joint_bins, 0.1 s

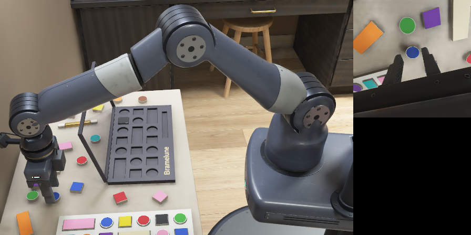R joints -22 58 48 0 74 13, 622 228 34, 0 -1 -100, 17 -99 1, 37. Torso joints 409. Base. Camera 252 829 781, 10 -76 -64, -99 -13 -1

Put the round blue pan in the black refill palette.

128 129 129 128 125 128 86 128 128 128 128
